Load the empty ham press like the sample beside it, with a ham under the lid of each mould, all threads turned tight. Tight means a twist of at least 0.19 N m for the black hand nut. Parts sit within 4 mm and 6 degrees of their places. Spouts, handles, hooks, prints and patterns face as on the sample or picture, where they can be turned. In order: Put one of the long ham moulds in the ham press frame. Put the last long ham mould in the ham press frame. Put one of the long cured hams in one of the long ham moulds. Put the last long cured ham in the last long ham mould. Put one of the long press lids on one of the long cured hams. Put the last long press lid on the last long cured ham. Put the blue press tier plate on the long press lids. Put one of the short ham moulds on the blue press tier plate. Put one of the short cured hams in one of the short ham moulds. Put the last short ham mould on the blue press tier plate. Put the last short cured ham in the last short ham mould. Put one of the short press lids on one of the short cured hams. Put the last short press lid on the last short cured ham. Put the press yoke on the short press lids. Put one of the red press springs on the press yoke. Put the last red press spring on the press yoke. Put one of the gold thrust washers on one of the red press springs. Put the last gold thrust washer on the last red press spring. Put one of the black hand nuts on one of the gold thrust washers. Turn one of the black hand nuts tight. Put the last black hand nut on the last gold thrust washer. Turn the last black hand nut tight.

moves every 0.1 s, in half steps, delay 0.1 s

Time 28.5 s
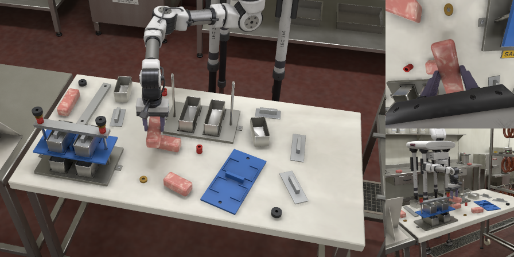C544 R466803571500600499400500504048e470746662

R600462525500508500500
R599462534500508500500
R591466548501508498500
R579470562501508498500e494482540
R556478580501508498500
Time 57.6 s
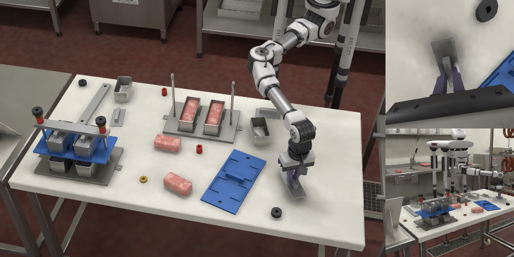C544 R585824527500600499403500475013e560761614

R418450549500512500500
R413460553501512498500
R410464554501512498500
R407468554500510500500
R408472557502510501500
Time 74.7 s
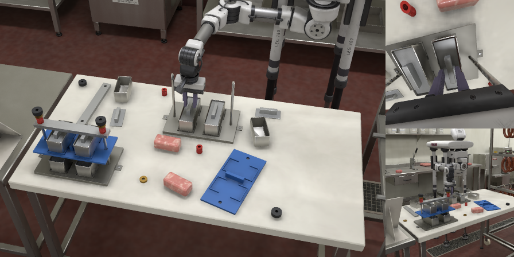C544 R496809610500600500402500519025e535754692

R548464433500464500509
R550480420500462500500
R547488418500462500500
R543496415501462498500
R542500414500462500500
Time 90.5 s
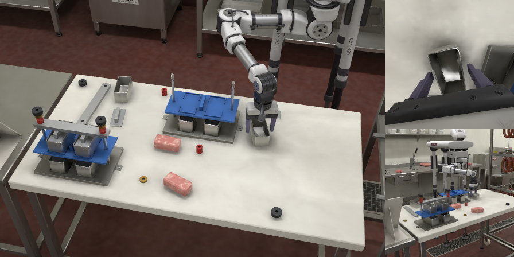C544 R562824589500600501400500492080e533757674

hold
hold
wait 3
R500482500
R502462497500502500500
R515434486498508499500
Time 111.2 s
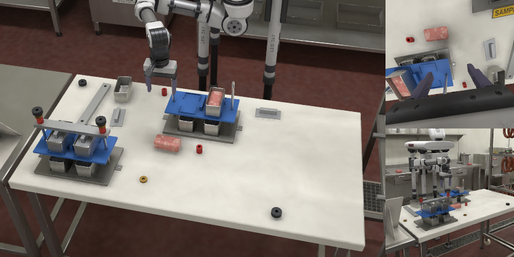C544 R468785602500600500401500516082e453740690

R448520562
R466516547500498500500
R481510530
R493504513
R498502503
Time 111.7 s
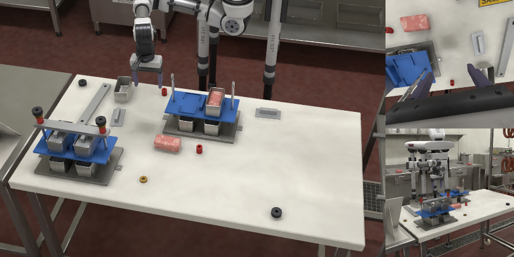C544 R456789616500600500401500515082e454746705

hold
hold
hold
B497496500
B491489500
B485480500
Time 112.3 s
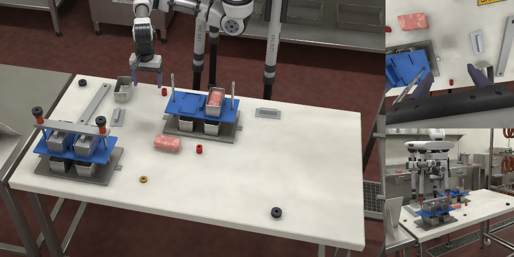C544 R455790617500600500401500515082e454746705

B479473500
B475467500
B471463500
B470460500
B469460500
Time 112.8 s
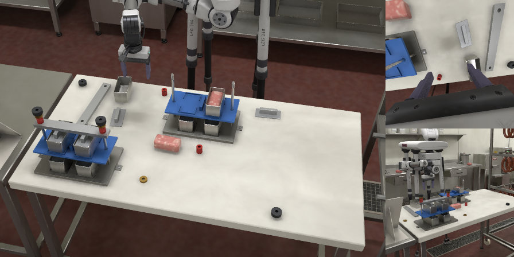C544 R444790630500600500401500515082e442746719

B470461499
B472464499
B476469500
B481475500
B487482500
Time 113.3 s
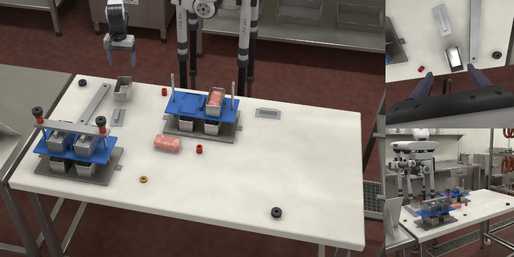C544 R427790651500600500401500515082e427746738

B493490500
hold
hold
hold
hold
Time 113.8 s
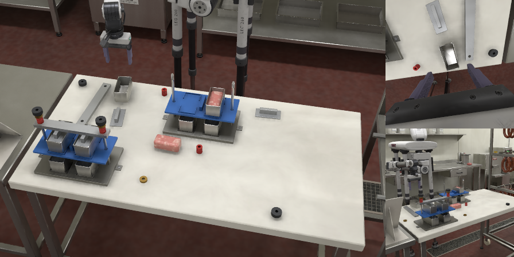C544 R424790654500600500401500515082e422746743

hold
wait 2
R500512500500498500500
R500526500
R500552500500494500500
R499570502500492500500
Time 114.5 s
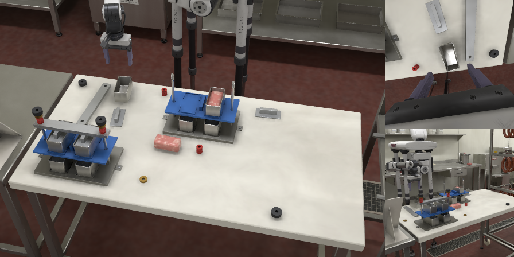C544 R424792654500600500401500514082e422747743

R500576503500492500500
R500566503500494500500
R500550500500496500500
R500532500
R500518500
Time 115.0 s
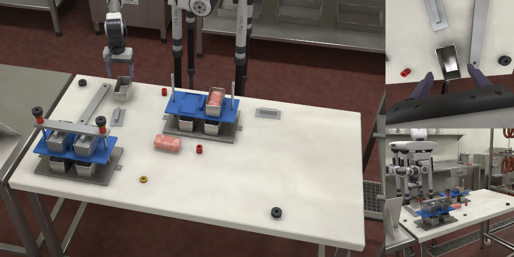C544 R424808654500600500400500509082e422756744

R500508500
R500504500
hold
hold
hold
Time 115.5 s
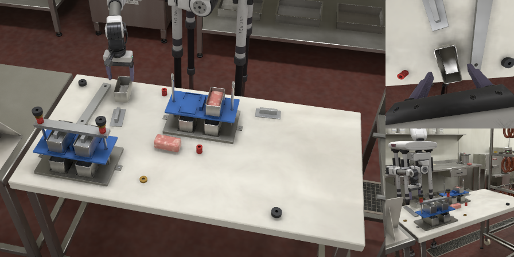C544 R424812654500600500400500508082e422757744

R502510501
R502520501
R502530501
R502532501499502502500
R503530500
R501526498
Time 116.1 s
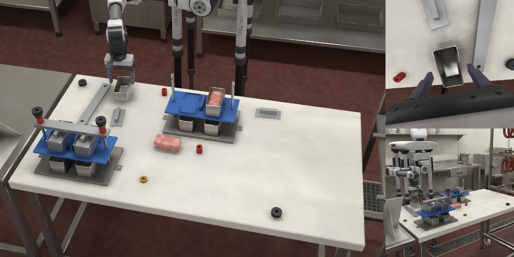C544 R424817654500600500400500509082e422759744

R500526500
R500526500
R500518500
R500510500
R500504500
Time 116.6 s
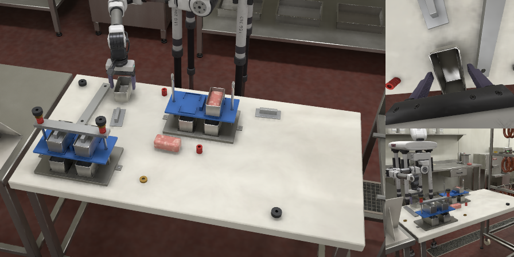C544 R424823654499600500400499509082e422762744

R500502500
R500500500500500500464
hold
hold
hold
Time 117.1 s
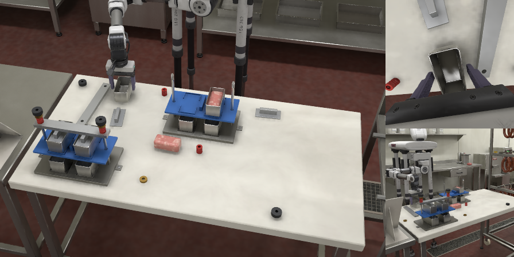C544 R424824654499600500400499509071e422763744

hold
hold
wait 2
R500484500
R503466500
R522438496500502500500
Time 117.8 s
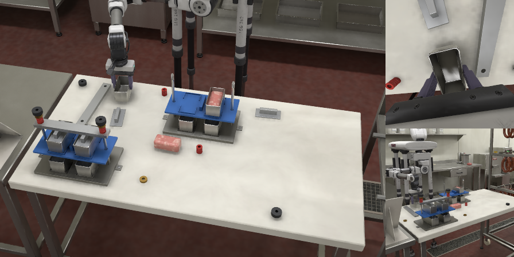C544 R424822654499600500400499509057e422762744

R543420491e498466489
R567418489500502500500e497468480
R584428486501504498500e495466472
R598440484
R603450483500504500500
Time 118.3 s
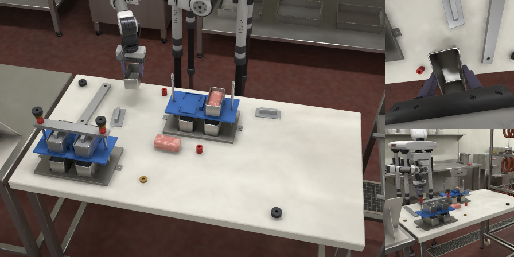C544 R439804652499600500401499512057e421754741

R606456483
R606462483498504499500
R609466482
R610468480501502498500
R611468479501502498500
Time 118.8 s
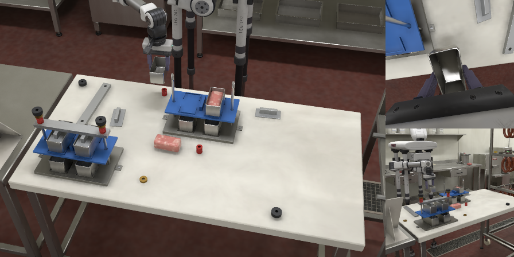C544 R467793648499600500401499514057e421744727

R610470478501504498500
R607470474500504500500
R605468467500504500500
R600468456
R588470445498502499500
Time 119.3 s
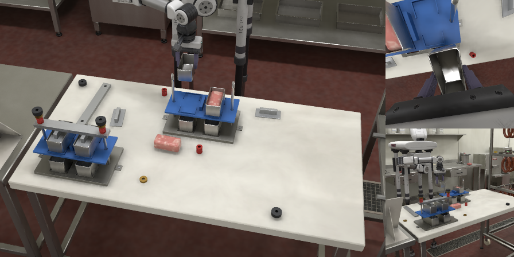C544 R495786641499600501402499517057e426733702

R558476433498504499500
R523484423
R483496411
R455508409500502500500
R450528422500504500500
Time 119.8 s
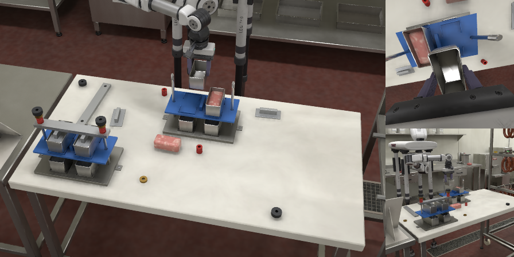C544 R503782622500600501402500519057e436728682

R462544440
R477546466e495534487
R491536489
R497522500
R499512502
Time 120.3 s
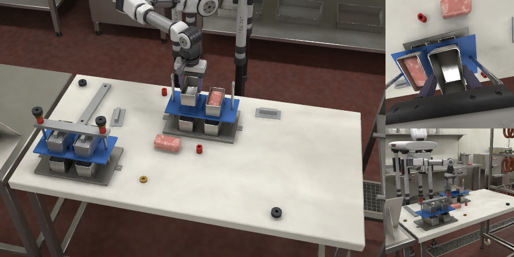C544 R496791611500600501402500521057e436735677

R499508502
R500506500
R500502500
hold
hold
R497508500500502500500
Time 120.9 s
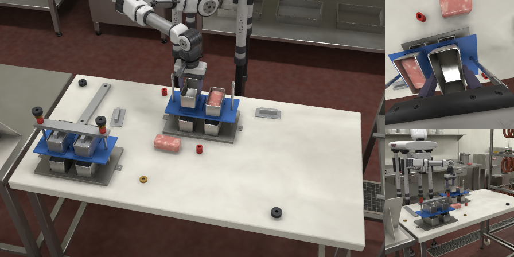C544 R496793611500600500402500521057e435736677

R496516502
R495522504
R495522504498500499500
R496516502
R499510502
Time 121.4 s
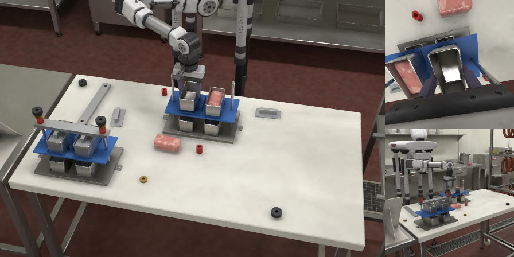C544 R495798612500600500402500522057e434738678

R500510500
R500512500
R500510500
R500506500
hold
